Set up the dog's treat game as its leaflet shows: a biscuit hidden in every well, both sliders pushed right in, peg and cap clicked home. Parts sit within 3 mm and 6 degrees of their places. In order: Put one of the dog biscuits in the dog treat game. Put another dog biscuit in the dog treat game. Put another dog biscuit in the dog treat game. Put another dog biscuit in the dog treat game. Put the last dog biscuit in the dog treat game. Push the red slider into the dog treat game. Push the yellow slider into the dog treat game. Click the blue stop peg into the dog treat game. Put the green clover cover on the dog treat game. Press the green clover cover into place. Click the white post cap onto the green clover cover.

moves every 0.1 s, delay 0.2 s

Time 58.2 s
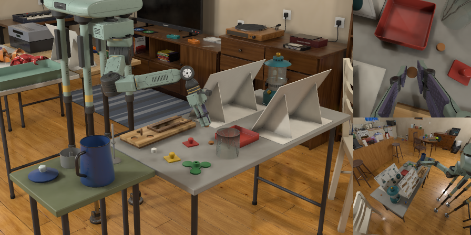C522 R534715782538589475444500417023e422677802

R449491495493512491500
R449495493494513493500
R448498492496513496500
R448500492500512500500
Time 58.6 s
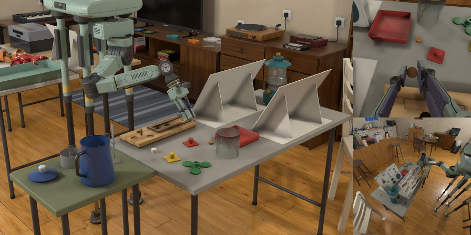C522 R513708782545579459433500426023e398682807

R447501492504511504500
R448501492508511506500
R447502491510512507500
R447503492511513508500
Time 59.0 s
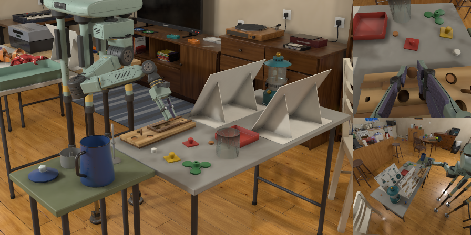C522 R491708779538578451421500439023e380684816

R448504492511513507500
R454508493509510505500
R462513494507506504500
R479516497504503502500
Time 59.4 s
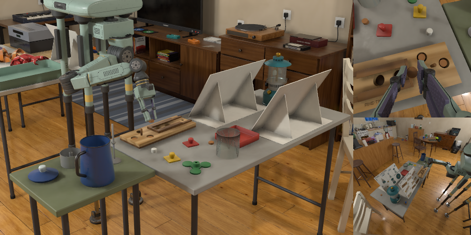C522 R468709776522588458411501454023e370681822

R493516499501502501500
R500511500
hold
hold
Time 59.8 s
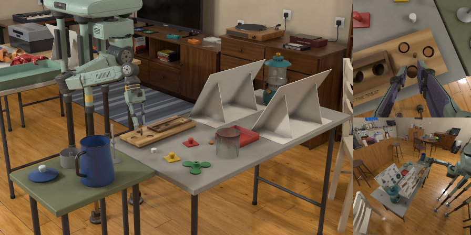C522 R457715774517591462408500460023e365683827

hold
R499504499
R499508499
R500509500501501500500
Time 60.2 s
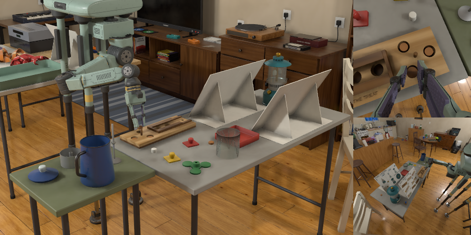C522 R458716774516591462408500460023e365683827

R500507500501501500510
R500504500500500500509
hold
hold
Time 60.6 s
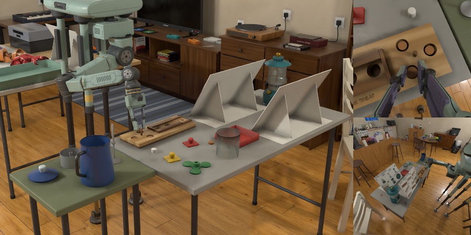C522 R457720774516591463408500461026e365685827

hold
hold
R500489500500499500500
R503479499500498500514
R517478496498497500500
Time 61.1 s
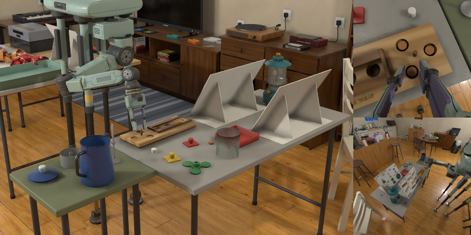C522 R457719774516591463408500461032e365685828

R533482492496496498500
R544489489493494496500
R549494488489492495500
R552498487488491493500
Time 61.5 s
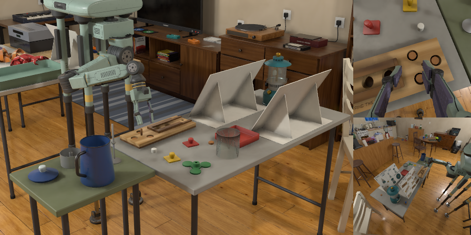C522 R467710771520589460410500456046e370680822

R553499487488492492500
R552500487490493494500
R553500488493493495500
R552501488498492498500
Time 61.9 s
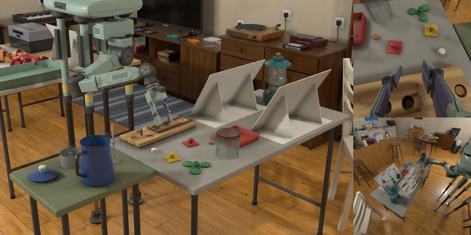C522 R489709766533579449416500445046e381682815

R552502488502492501500
R550502488506492505500
R552503489509491508500
R551505489510492509500
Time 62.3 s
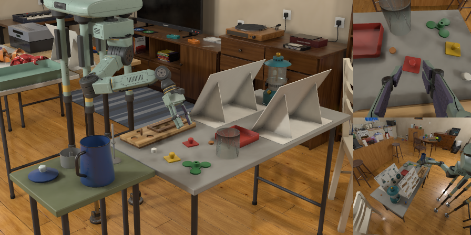C522 R512710760539579453423500436046e398681807

R549509489510492510500
R539517491507494508500
R528523493505495505500
R515524494502497503500
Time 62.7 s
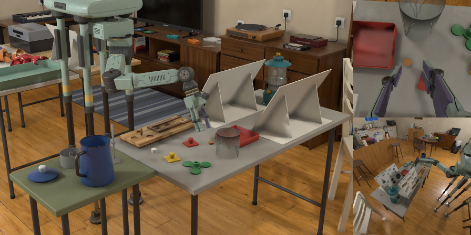C522 R533713755531590470431500427046e426673802

R505520496500498501500
R500512498
R499504499
hold
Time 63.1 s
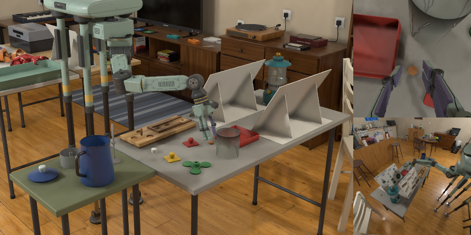C522 R539722754529592475435500424046e438675803

hold
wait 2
R500505499
R501510499
R502512499
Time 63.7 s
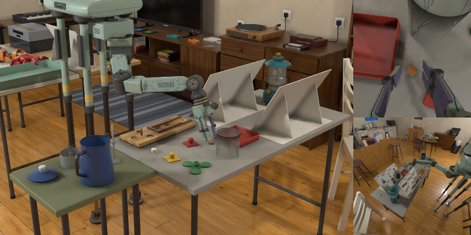C522 R539722753529592474434500424046e438675803

R501509499
R500505500
hold
hold
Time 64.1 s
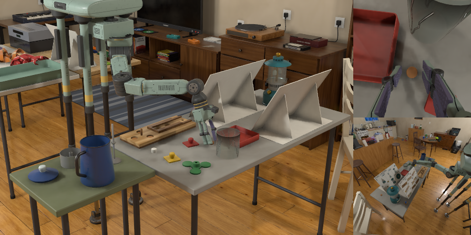C522 R539727753529592474435500424046e438677803

R500500500501500499472
hold
R500501500500500500500
hold
hold
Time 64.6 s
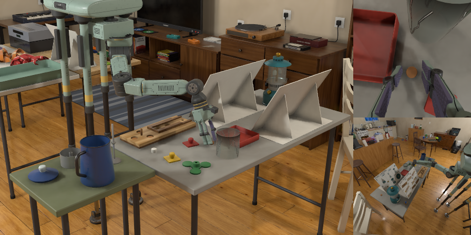C522 R539727753530592475434501424040e438678803

hold
hold
R500501500500500500493
R500501500500500500504
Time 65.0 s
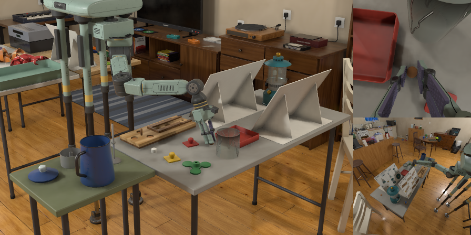C522 R539727753529592474435500424023e438677803

hold
hold
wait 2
R500490500
R499479500500501499500
